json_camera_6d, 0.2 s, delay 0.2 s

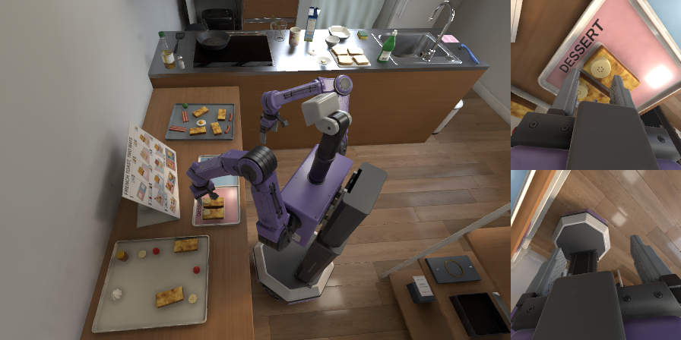R 66 -176 1207, -2 60 80, 57 -65 50, 94. L -229 135 1109, -3 60 80, 82 -45 36, 45. Base. Camera 1044, 2 -60 -80
{"right": {"position": [0.066, -0.176, 1.207], "rotation": [-0.820, -0.469, 0.327, 0.572, -0.650, 0.501], "gripper": 0.094}, "left": {"position": [-0.229, 0.135, 1.109], "rotation": [-0.573, -0.665, 0.479, 0.819, -0.447, 0.360], "gripper": 0.045}, "base": [0.000, 0.000, 0.000]}

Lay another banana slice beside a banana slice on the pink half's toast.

{"right": {"position": [0.066, -0.176, 1.207], "rotation": [-0.820, -0.470, 0.327, 0.572, -0.650, 0.501], "gripper": 0.094}, "left": {"position": [-0.247, 0.200, 1.040], "rotation": [-0.756, -0.531, 0.384, 0.655, -0.597, 0.464], "gripper": 0.045}, "base": [0.000, 0.000, 0.000]}
